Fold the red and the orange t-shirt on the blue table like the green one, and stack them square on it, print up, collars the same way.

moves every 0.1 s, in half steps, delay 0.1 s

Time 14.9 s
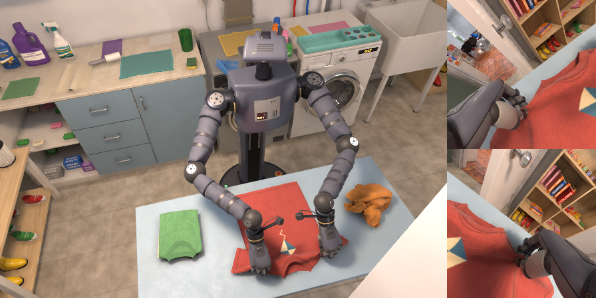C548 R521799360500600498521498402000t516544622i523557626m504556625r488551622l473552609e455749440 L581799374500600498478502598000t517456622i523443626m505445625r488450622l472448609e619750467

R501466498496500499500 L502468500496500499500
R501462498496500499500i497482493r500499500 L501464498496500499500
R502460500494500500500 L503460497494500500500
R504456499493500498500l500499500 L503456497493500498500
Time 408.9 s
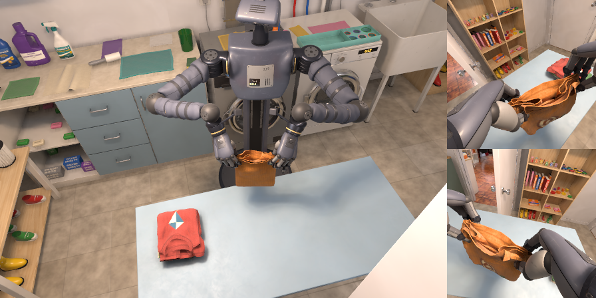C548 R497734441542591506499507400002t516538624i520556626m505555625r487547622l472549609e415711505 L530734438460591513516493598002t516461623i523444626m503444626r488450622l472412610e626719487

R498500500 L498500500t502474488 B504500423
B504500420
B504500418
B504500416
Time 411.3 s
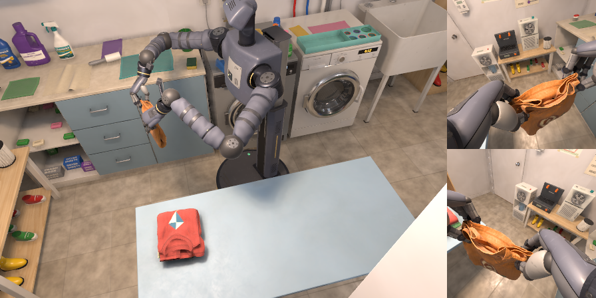C548 R392733531527591467414507450002t514539623i520557626m505556626r487547622l472549609e408711637 L407734501491591541593493536002t517461623i523444626m503444625r488450622l472412610e494719445

L495502497502500500500 B532500500
L493504496 B541500499
B549500499
B556500500
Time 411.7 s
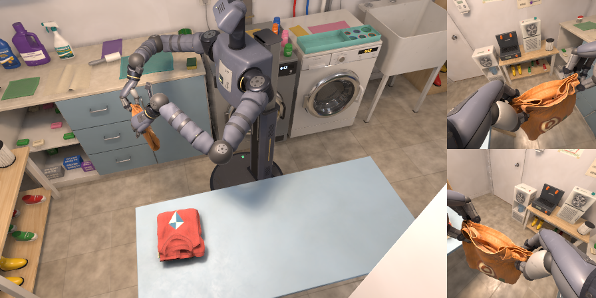C548 R377734522527591467414507450002t514539623i520557626m505556626r487547622l472549609e391711629 L391734492491590542593493537002t517461623i523444626m503444625r488450622l472412610e479719436

B561500500
B565500500
B567500501
B567500501
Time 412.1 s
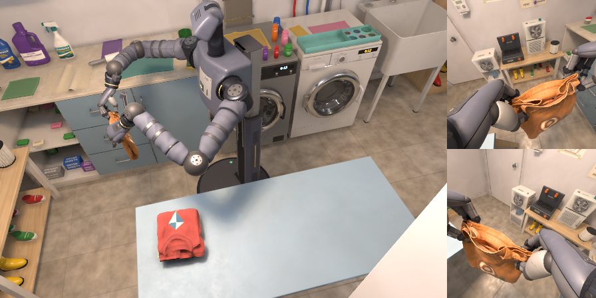C548 R355734511527591467414507450002t514539623i520557626m505556626r487547622l472549609e373711619 L370734481491590542593493537002t517461623i523444626m503444625r488450622l472412610e461719427

B566500501
B563500501
B559500501
B553500501
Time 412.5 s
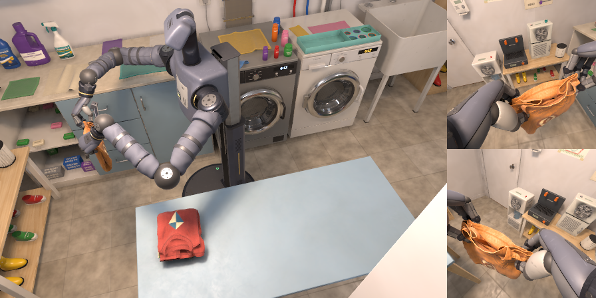C548 R330734497527591467414508450002t514539623i520557626m505556626r487547622l472549609e348711605 L345734468491590542593492537002t517461623i523444626m503444625r488450622l472412610e436719414

B545500500
B536500500
B527500500
B517500501
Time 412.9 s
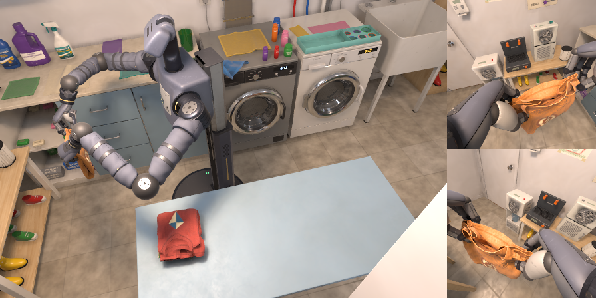C548 R313734488527591467414508449002t514539623i520557626m505556626r487547622l472549609e328711595 L327734458491590542593492537002t517461623i523444626m503444625r488450622l472412610e416719403

B507500501
B501500505
B500500513
B502500523
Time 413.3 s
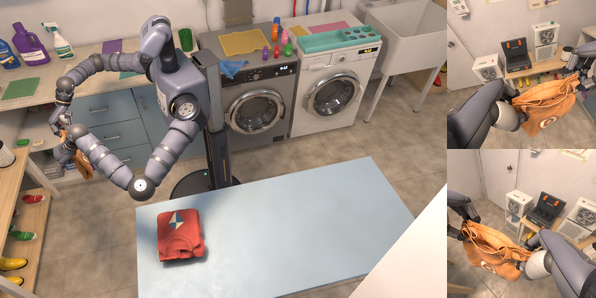C548 R312734486527590468415507448002t514539623i520557626m505556626r487547622l472549609e325711592 L327734456490590542592493538002t517461623i523444626m503444625r488450622l472412610e416719402

R499502496 B503500532
R498502492500500500500 L499502494 B504500540
L501500496 B504500548
B505500555
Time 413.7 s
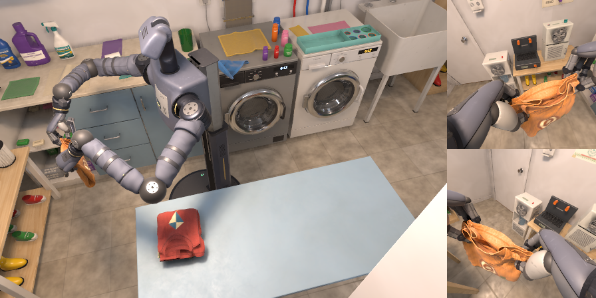C548 R316734472531590470420507440002t514539623i520557626m505556626r487547622l472549609e320711582 L333734444486590540588492547002t517461623i523444626m503444625r488450622l472412610e425719399

L504498499 B506500561
R502500500 B506500566
B506500571
B507500576
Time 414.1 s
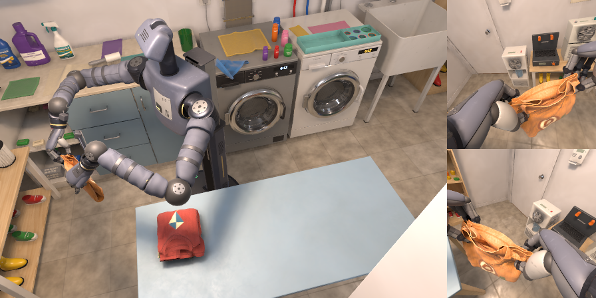C548 R327734447535590476433507426002t515539623i520557626m505555626r487547622l472549609e310711557 L349734423479590537578493563002t517461623i523444626m503444625r488450622l472412610e447719396

B507500579
R502498500 B507500581
L502500500 B508500583
B508500583
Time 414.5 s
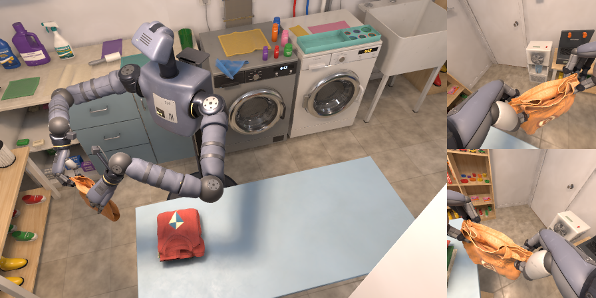C548 R350734416540590487455507411002t515539623i520557626m505555626r487547622l472549609e305711513 L378734399470590530558493581002t517461623i523444626m503444625r488450622l472412610e483719400

R502500500 B507500582
B507500580
B507500578
B507500574
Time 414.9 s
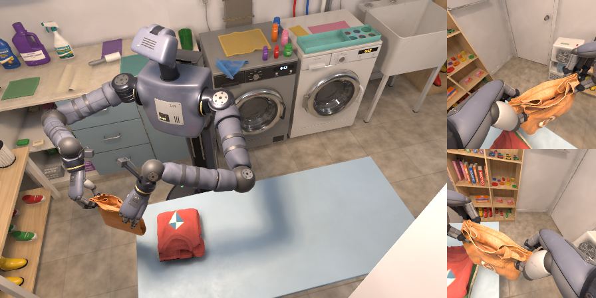C548 R374734396542590496474507404002t516539623i520556626m505555626r487547622l472549609e308711486 L405734386464590523540493591002t516461623i523444626m503444626r488450622l472412610e504719407

B507500569
R498500500 B506500563
B505500557
L499498502 B505500550
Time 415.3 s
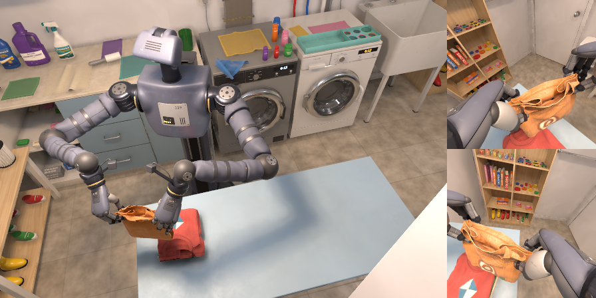C548 R402734382542591505496507400002t516538624i520556626m505555625r487547622l472549609e320711451 L435734378460590515519492598002t516461623i523444626m503444626r488450622l472412610e529719424

R499498502 B504500542
B503500533
R496500501 L496500501 B502500524
B502500515
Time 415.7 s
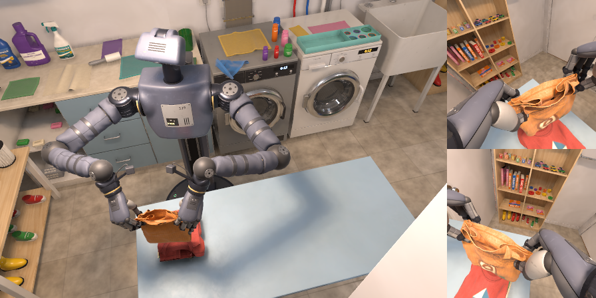C548 R417734377541591509507507400002t516538624i520556626m505555625r487547622l472549609e327711438 L450734377458590510508493599002t516461623i523444626m503444626r488450622l472412610e539719432

R497498503
hold
hold
hold
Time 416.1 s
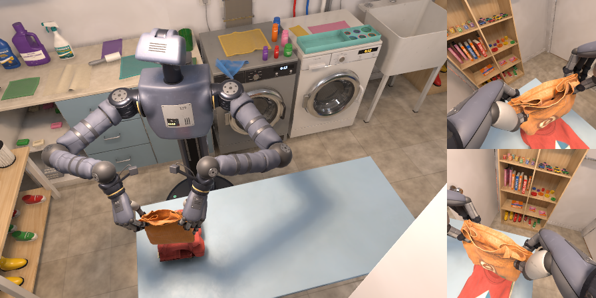C548 R418734377541590510508507401002t516538624i520556626m505555625r487547622l472549609e328711436 L451734377458590510507493599002t516461623i523444626m503444626r488450622l472412610e539719433

R500500500
hold
hold
hold
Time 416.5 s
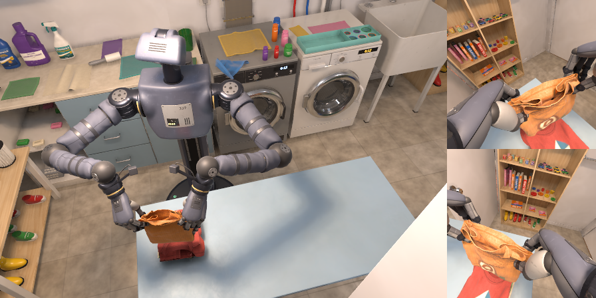C548 R418734377541590510508507401002t516538624i520556626m505555625r487547622l472549609e328711437 L451734377458590510507493599002t516461623i523444626m503444626r488450622l472412610e539719433

hold
hold
R501500518500498500500 L499500519500498500500
R499500535502496500500 L497500538502496500500
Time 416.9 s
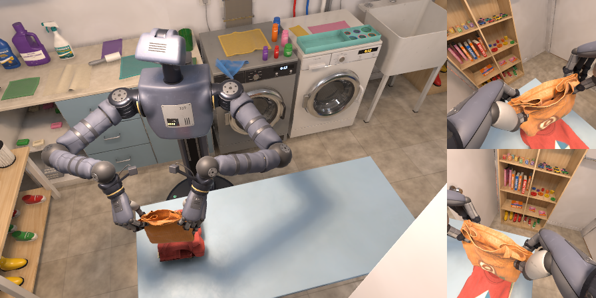C548 R418734378541590510508507401002t516538624i520556626m505555625r487547622l472549609e327711437 L450734379458590510507493600002t516461623i523444626m503444626r488450622l472412610e540719433

R496500542502496500500 L498500548502496500500
R496500540502496500500 L497500546502496500500
R497500538504496499500 L499500544502496500500
R499500535504496501500 L500502539502496500500
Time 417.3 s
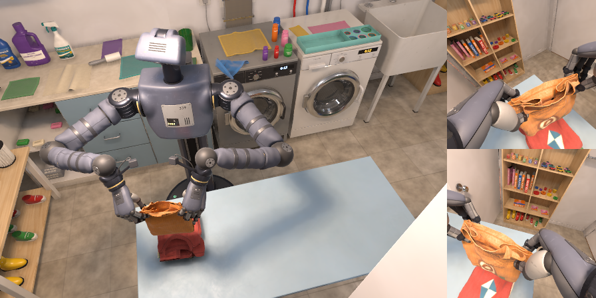C548 R417734386541590512511508401002t517538624i520556626m505555625r487547622l472549609e325711440 L450734387458590509504491600002t516461623i523444626m503444626r488450622l472412610e541720434

R499502535502496501500 L500502539
R499502535 L498502540502498501500
R498502533502496500500 L497502538504496501500
R498502532 L499502535
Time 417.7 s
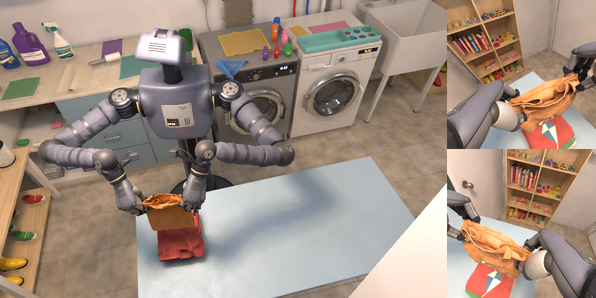C548 R416735395541590515514510401002t517538624i520556626m505555625r487547622l472549609e321711443 L449735397457590510501490599002t516461623i523444626m503444626r488450622l472412610e543721435

R500502531504496499500 L498502533502498500500
R500502531 L498502533502498500500
R499504529502498501500 L500504533502498500500
R499504527502496501500 L500504531502498500500
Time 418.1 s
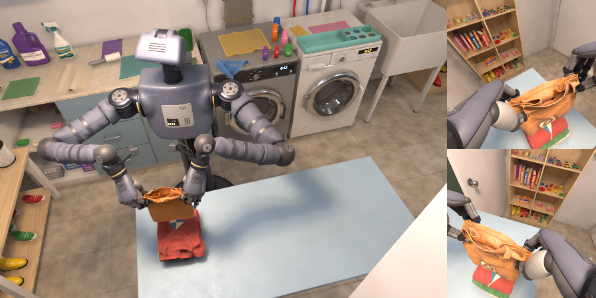C548 R416735401541590517515512402002t517538624i520556626m505555625r487547622l472549609e320711445 L449735403457590510499489599002t516461623i523444626m503444626r488450622l472412610e543721436

R498502525 L499504529502498500500e504496501
R498504525502498500500 L499504527502498500500
R500506525502498500500 L499504527502498501500
R500506523 L499506527502498501500
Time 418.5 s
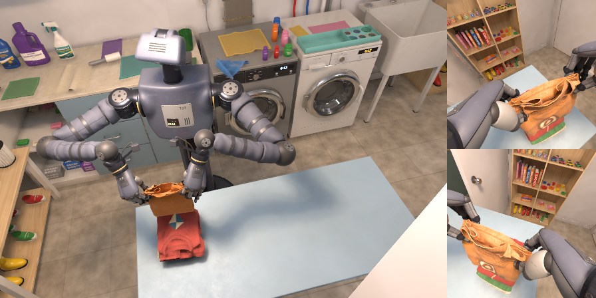C548 R416736406540590519517513402002t517538624i520556626m505554625r487547622l472549609e318711447 L449736409457590510498487599002t516461623i523444626m503444626r488450622l472412610e544721436

R500506523502498501500 L500508525502498500500
R500508523502498501500 L500508525502498500500
R499510521502496500500e494496510 L498508523502498500500
R499510521e491496513 L500510523502498500500
